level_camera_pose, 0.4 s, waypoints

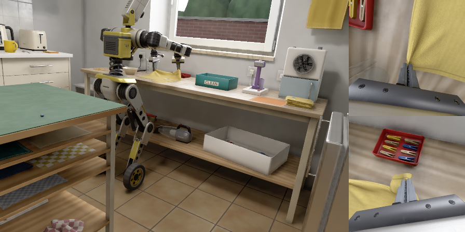R 59 242 2411, 12 82 55, 99 -9 -9, 3. L -167 280 2502, 6 99 11, -50 12 -86, 2. Base. Camera 1121, 2 28 96, 100 -8 0
R515561853512582555599491491003 L458570875506599511450512414002 B500500500

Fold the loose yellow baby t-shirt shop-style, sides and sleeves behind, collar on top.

R511547848521577561598486484001 L458561874512598519450522416000 B499500500
